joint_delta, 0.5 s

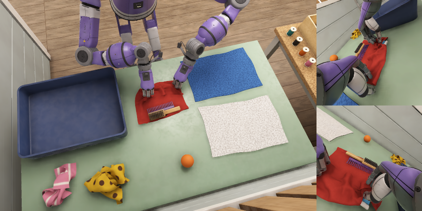R joints 70 27 -62 118 15 -101 73, 478 -48 45, 0 0 -100, 99 -14 0, 21, tips 15 29 124, 21 65 125, 4 65 125, -13 66 122. L joints 99 57 -98 118 50 -40 31, 455 116 15, 0 0 -100, -70 71 0, 21, tips 15 -29 125, 21 -65 125, 4 -65 125, -13 -65 122. Torso joints 405. Base. Camera 955 -135 1040, -36 10 -93, 25 97 1

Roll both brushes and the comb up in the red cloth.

R489513492561495458521501t500499501i500500500m500500500r500500500 L501500500500501499499501t500501500i499500501m500499500 T499 B500500500
